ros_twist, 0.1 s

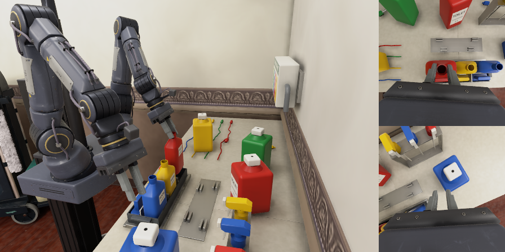R 438 -341 252, 35 -13 -93, -35 -94 0, 20. L 384 56 237, 46 -5 -88, -10 -99 0, 26. Base. Camera 707 -747 593, -28 89 -35, 96 28 -4

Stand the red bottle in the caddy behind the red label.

right_twist: {linear: {x: 0.000, y: 0.000, z: 0.000}, angular: {x: 0.00, y: 0.00, z: 0.00}}
right_gripper: {position: 0.020}
left_twist: {linear: {x: -0.007, y: 0.007, z: -0.014}, angular: {x: 0.00, y: 0.00, z: 0.00}}
left_gripper: {position: 0.018}
cmd_vel: {linear: {x: 0.000, y: 0.000}, angular: {z: 0.00}}
